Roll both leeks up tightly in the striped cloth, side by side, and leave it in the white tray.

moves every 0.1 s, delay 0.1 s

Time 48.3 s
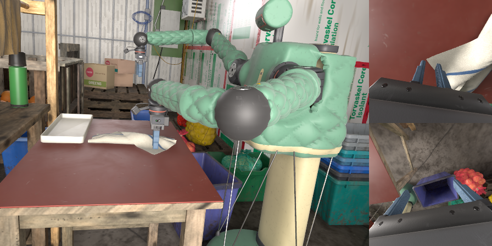C514 R432543702500600499474501597110e549472749 L479593512500600500484500599026e535530399

L501510500501500501494
L501505501
L501502502500500500492
L501501503
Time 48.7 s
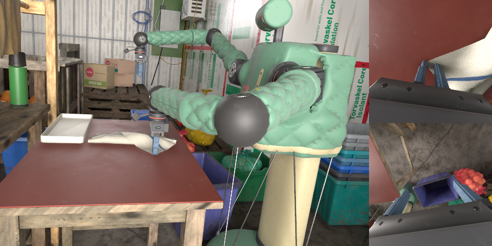C514 R432542702500600499474501597110e549471749 L479598512500600500484500599020e535533399

L500501503500500500495
L500501503
L501501503
L501501502
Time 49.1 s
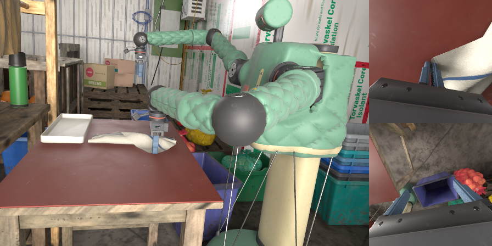C514 R432543702500600499474501597110e549472749 L479598513500600500484500599006e533534400

hold
L501501500500500500495
hold
L502501500
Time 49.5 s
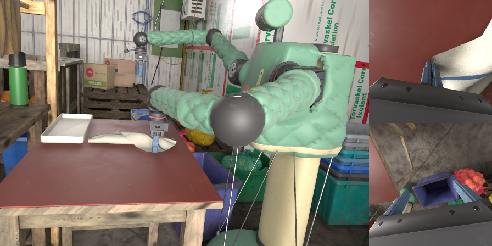C514 R432542702500600499474501597110e549472749 L479598514500600500484500599001e533534400

L503497502
L506491505e493493505
L510480510e491490506
L515470514e489487508
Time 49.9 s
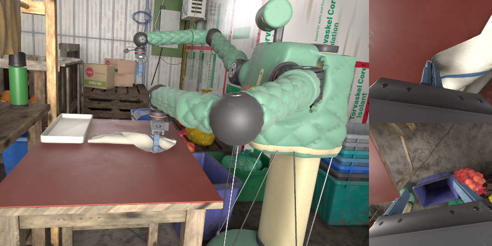C514 R432542702500600499474501597110e549472749 L480597515500600500484500599001e532532401

L520464521
L522465527
L524469534
L524477538
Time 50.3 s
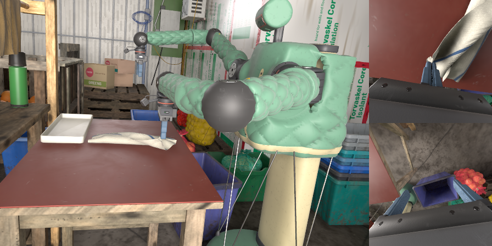C514 R432542702500600499474501597110e549472749 L487584524500600500484500599001e526526404

L522486542
L518494545e463498539
L512506546e463503543
L505516545
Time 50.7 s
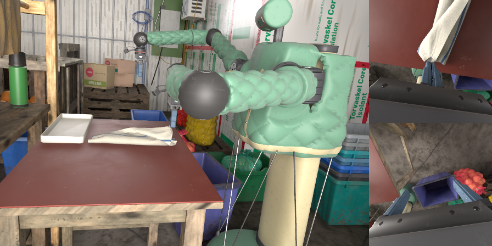C514 R432542702500600499474501597110e549472749 L495578542500600500484500599001e513523417

L500523540
L498525535
L498525527
L499524519
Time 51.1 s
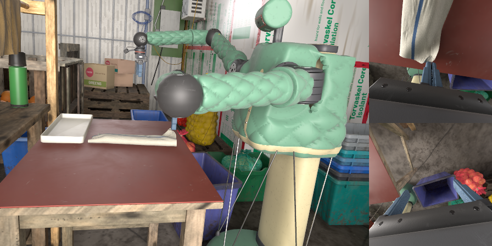C514 R432543702500600499474501597110e549472749 L495586559500600500484500599001e500529433

L499519512
L500513508500500500519
L500506503
hold
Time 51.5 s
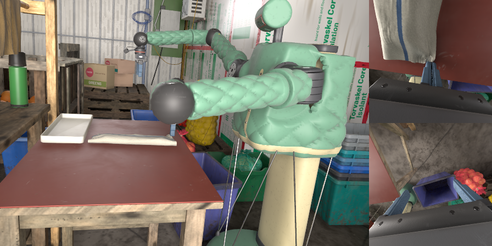C514 R432542702500600499474501597110e549471749 L494595565500600500484500599001e496535440

hold
L501497500
L501493500
L501486499
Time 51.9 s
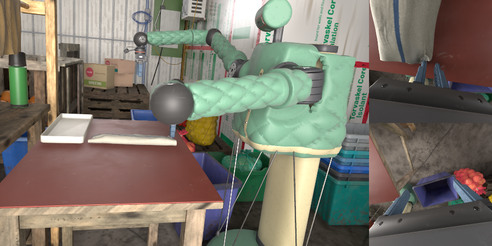C514 R432542702500600499474501597110e549471749 L493596566500600500484500599020e496535440

L500473498
L496464496500500500514
L482468488
L468481479500500500528
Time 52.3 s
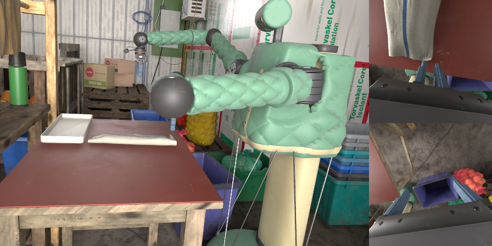C514 R432542702500600499474501597110e549471749 L493586565500600500484500599020e496529440

L459491473
L457497471500500500515
L456500471e510498485
L457500472500500501511e509498487
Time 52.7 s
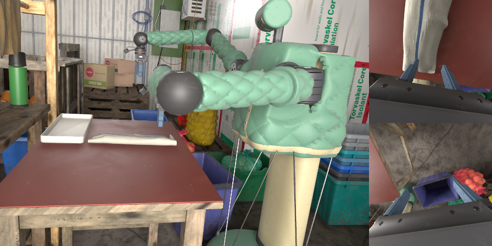C514 R432542701500600499474501597110e549471749 L477581555501600500485500599063e501526431

L459499473e508498488
L465500477500500501504
L474500482
L485499489
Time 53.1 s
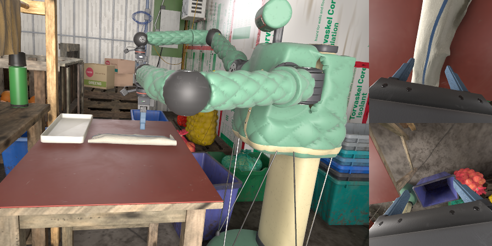C514 R432543702500600499474501597110e549472749 L460582543500600500485500599078e505525426

L494499495
hold
hold
hold
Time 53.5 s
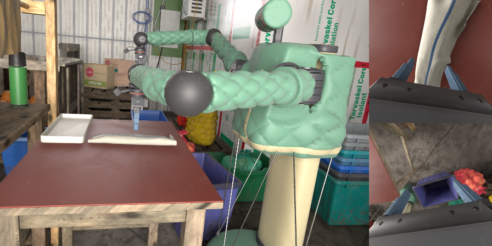C514 R432542702500600499474501597110e549472749 L456582541500600500485500599078e506525425

L501503497
L500509495500501500500
L500517494
L499522494500502500500
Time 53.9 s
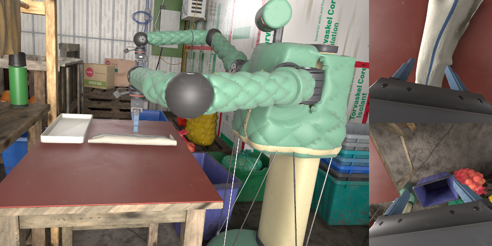C514 R432542702500600499474501597110e549472749 L455585539500600500485500599078e507526424

L500524496
L501522498
L502518500
L501513500
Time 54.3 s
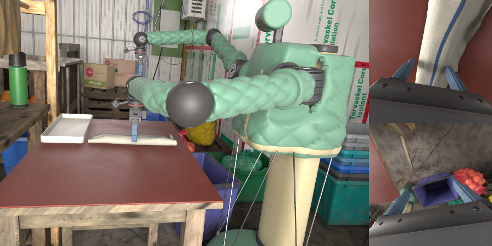C514 R432542702500600499474501597110e549472749 L455595538500600500487500599078e507531424

L501506500
hold
L501499499
L501499499500500500493
hold
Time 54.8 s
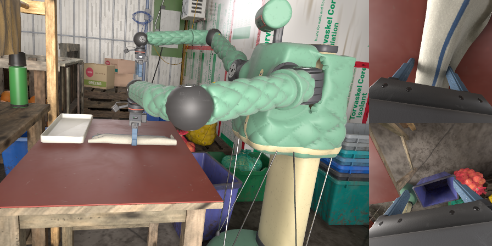C514 R432542702500600499474501597110e549472749 L455597538500600500487500599078e508533424

hold
hold
L501498499500500500493
hold
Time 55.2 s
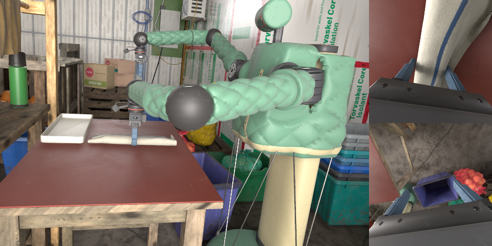C514 R432542702500600499474501597110e549472749 L455598538500600500487500599064e508534424

L501498499500500500493
hold
L501499500500500500493
hold
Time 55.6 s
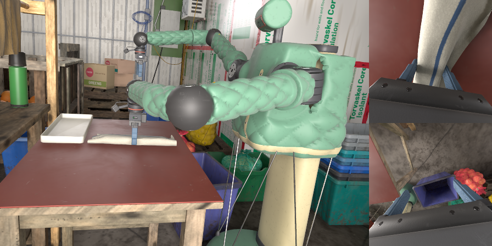C514 R432542702500600499474501597110e549472749 L455597538500600500487500599060e508533424

L501495499
L501489499
L501476500
L501462500
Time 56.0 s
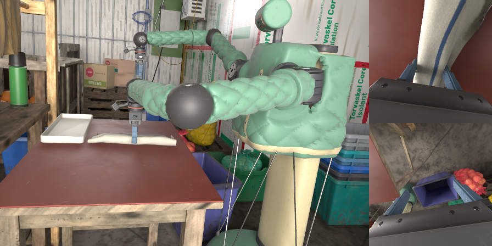C514 R432542702500600499474501597110e549472749 L455595538500600500487500599060e507533424

L499456503500498500500
L494458509501495500500
L492471512500490500500e488485515
L491482511500485501500
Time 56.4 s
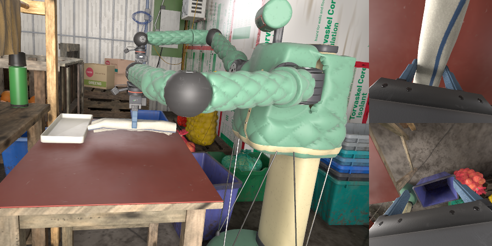C514 R432542702500600499474501597110e549472749 L453579541500600500482500598060e506525425

L492491511500481501500
L492495512500480500500
L491496513500480500500
L490498514500481500504
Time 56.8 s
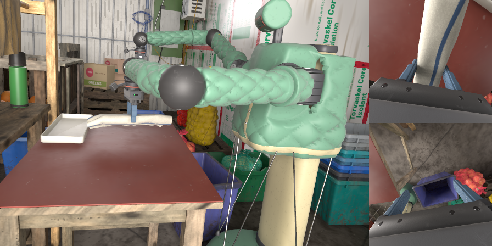C514 R432542702500600499474501597110e549472749 L449576546500600500456501590060e502522430

L489499515500481501500
L489499515501481501500
L489499515501481501500
L489500515500481500500
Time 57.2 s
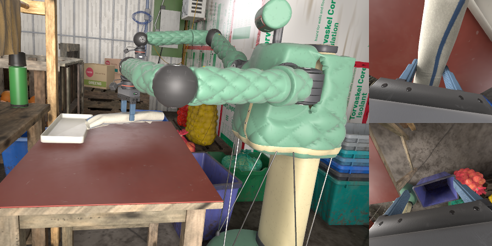C514 R432543702500600499474501597110e549472749 L444576552500600500433500574060e498522436

L489500516500481500500
L489499515500481500500
L489499515500480501500
L489499515500480501500
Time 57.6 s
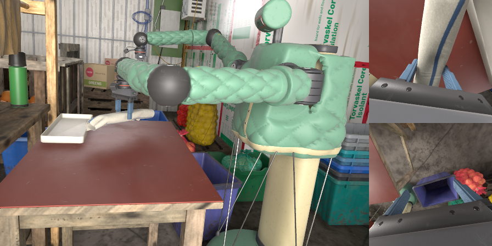C514 R432542702500600499474501597110e549472749 L438577559500600500415500553060e493523443

L489499515500481501500
L489499516501481500500
L489500516501481500500
L489500515500481500500
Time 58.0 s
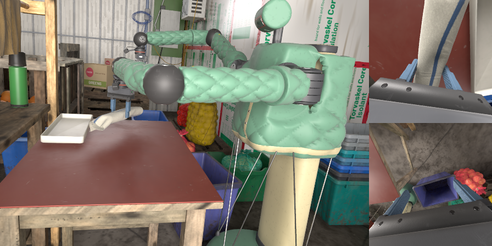C514 R432542702500600499474501597110e549472749 L433578565500600500404500527060e489523451

L489499515500481500500
L489499515500480501500
L490499515500481501500
L490499514500483500500
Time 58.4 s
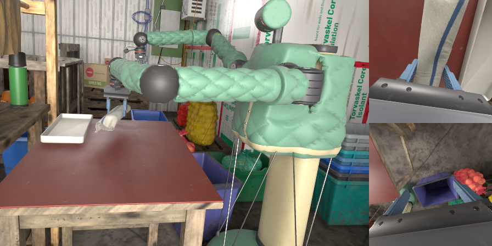C514 R432542702500600499474501597110e549472749 L428578572500600500400500499060e486524458

L492499511500486500500
L495499507500490501500
L498498504500494501500
hold
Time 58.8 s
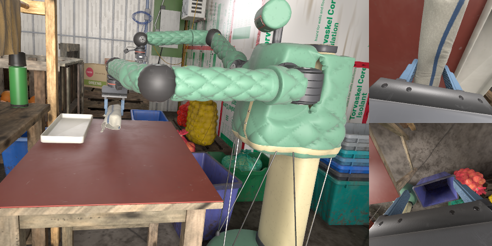C514 R432543702500600499474501597110e549472749 L424579576500600500402500481060e484524464

hold
hold
hold
hold
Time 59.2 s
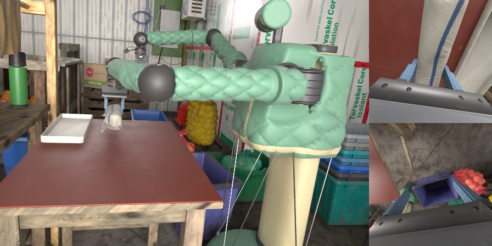C514 R432542702500600499474501597110e549472749 L424579576500600500402500480060e484524465

L497501498
L490505497
L480513495
L471517494
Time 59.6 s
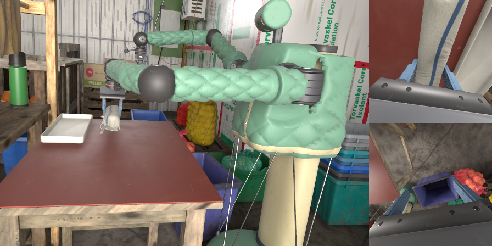C514 R432542702500600499474501597110e549472749 L421581576500600500402500480060e484525465

L466515493
L464509493
L464504493
L465500492
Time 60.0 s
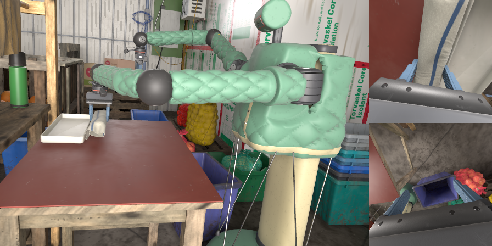C514 R432543702500600499474501597110e549472749 L406587573500600500402500480060e482528470

L465498493
L465498493
L468502494
L474507494
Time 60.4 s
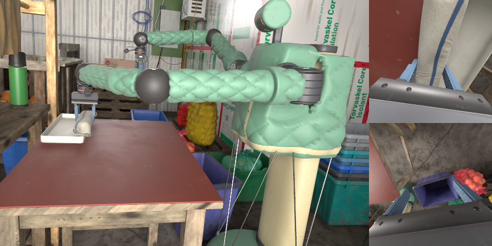C514 R432542702500600499474501597110e549472749 L391588570500600500402500480060e480528477

L480512495
L484514496
L484511496
L484506497
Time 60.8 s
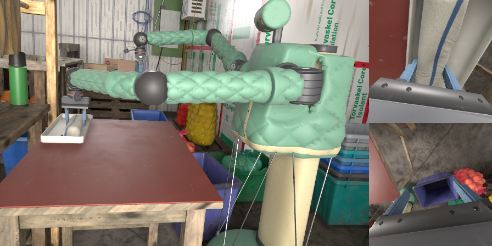C514 R432542702500600499474501597110e550472749 L382594568500600500402500480060e479531484

L485502497
L489501497500500500512
L494499498
hold
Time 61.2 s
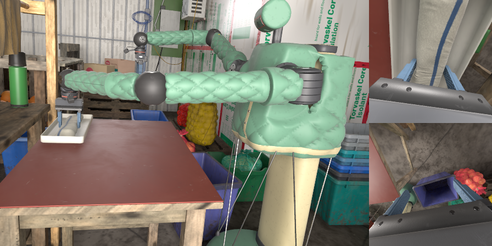C514 R432542702500600499474501597110e550472749 L376596566500600500402500480072e478532490

hold
hold
hold
L501493499
L501487499
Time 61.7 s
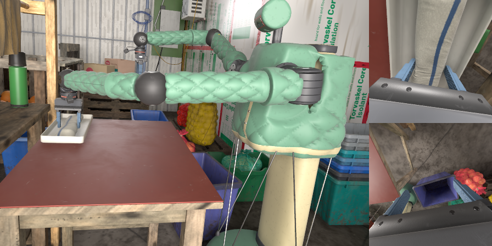C514 R432542702500600499474501597110e549472749 L376596566500600500402500480072e478532490

L502475499
L503466500500500500504
L509458501
L518458502500500500511
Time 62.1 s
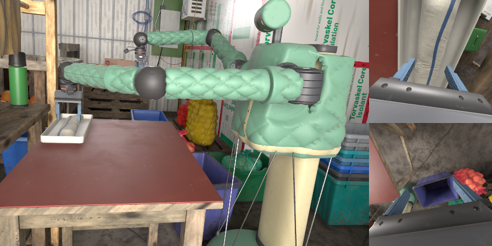C514 R432542702500600499474501597110e550472749 L376585566500600500402500480076e478527489

L530465504
L541473506501500500511
L546480507
L546482507500500500509
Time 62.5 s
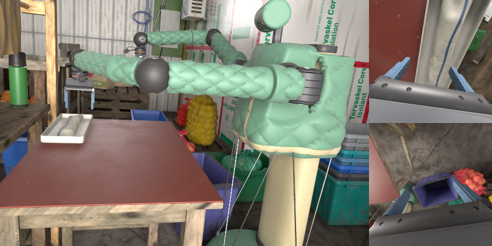C514 R432542702500600499474501597110e550472749 L389572569499600500402499480098e479520480

L542484507
L536485506500500499503
L526489504
L518492503
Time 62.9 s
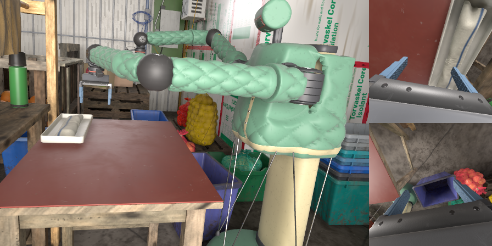C514 R432542702500600499474501597110e549472749 L405566572499600500402499480110e482517471

L509496501
hold
hold
hold
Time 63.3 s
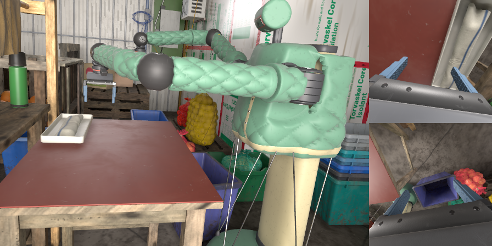C514 R432542702500600499474501597110e549472749 L408565573500600500402500480110e482516470

hold
hold
hold
hold
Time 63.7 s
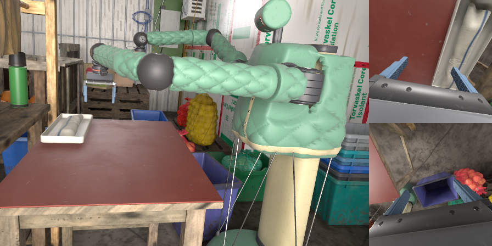C514 R432542702500600499474501597110e549472749 L408565573500600500402500480110e482516470

hold
hold
hold
hold
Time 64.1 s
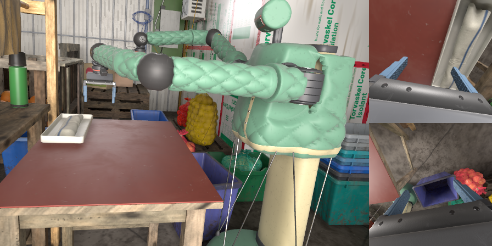C514 R432542702500600499474501597110e549472749 L408565573500600500402500480110e482516470

done
